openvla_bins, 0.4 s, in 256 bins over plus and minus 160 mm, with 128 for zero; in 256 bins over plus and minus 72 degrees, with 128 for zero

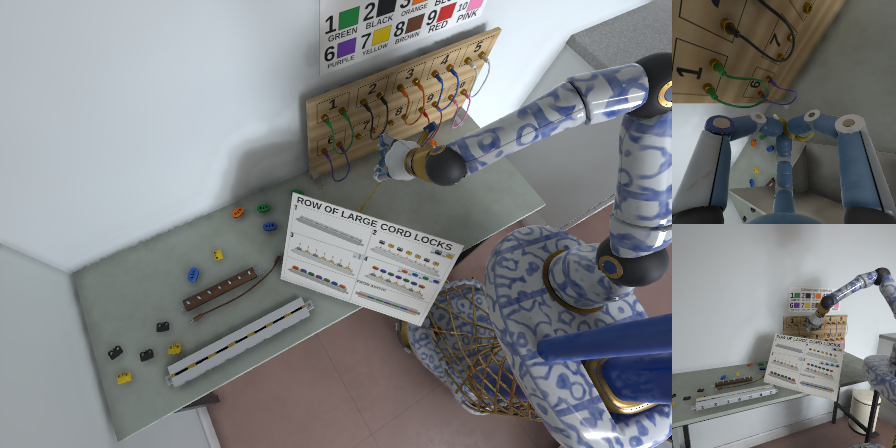R 118 -164 878, -33 -23 92, 36 87 35, 7, tips 0 -10 131, 12 6 132, -10 6 132. Base. Camera 1016, 4 -41 -91

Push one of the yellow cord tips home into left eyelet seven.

144 138 192 122 138 122 0 128 128 128 128 128 128 128 128 128 128 128 128
